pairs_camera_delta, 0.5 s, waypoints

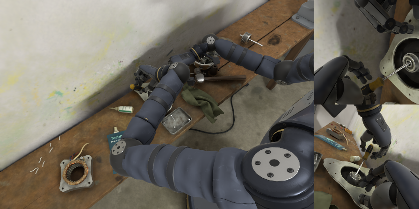R 65 -105 931, -36 73 58, -86 -2 -51, 10, tips 15 34 124, 24 60 126, 7 59 126, -10 40 66, -22 39 60. L -66 -72 857, -61 57 56, 28 81 -52, 26, tips 15 -26 124, 24 -68 125, 6 -68 126, -10 -40 66, -21 -39 60. Base. Camera 783, -3 -53 -85

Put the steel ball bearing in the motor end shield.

R: position x=-1 y=+0 z=+0 rotation rx=+0.0 ry=+0.4 rz=+0.3 grip=+2 thumb thumb_x=-1 thumb_y=-1 thumb_z=+1 index index_x=-1 index_y=+0 index_z=+0 middle middle_x=+0 middle_y=+0 middle_z=+0 ring ring_x=+0 ring_y=+1 ring_z=+1 little little_x=+1 little_y=+0 little_z=+0 | L: position x=-2 y=+2 z=+3 rotation rx=+0.0 ry=+0.1 rz=+0.0 grip=-3 thumb thumb_x=+0 thumb_y=-1 thumb_z=-1 index index_x=+0 index_y=+2 index_z=+0 middle middle_x=+0 middle_y=+2 middle_z=+0 ring ring_x=+0 ring_y=+0 ring_z=+1 little little_x=+1 little_y=+0 little_z=+0 | base forward=+0 left=+0 turn_left=+0.1
